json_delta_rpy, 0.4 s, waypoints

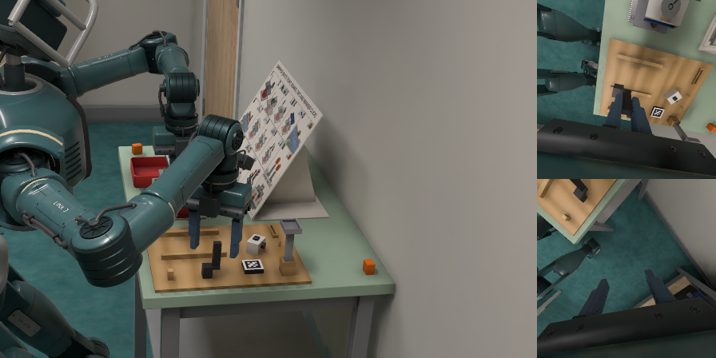R 369 -302 189, 0 0 -100, 86 -51 0, 64. L 351 27 159, 2 -1 -100, 100 0 2, 15. Base. Camera 125 -1615 930, 22 88 -41, 97 -21 7

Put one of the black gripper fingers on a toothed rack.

{"right": {"position": {"x": 0.0, "y": 0.0, "z": 0.1}, "rotation": {"roll": -0.1, "pitch": 0.0, "yaw": 0.0}, "grip": 0.57}, "left": {"position": {"x": 14.4, "y": 132.8, "z": 55.3}, "rotation": {"roll": 0.7, "pitch": 0.8, "yaw": 0.0}, "grip": 0.00}, "base": {"forward": 0.0, "left": -0.1, "turn_left": 0.0}}
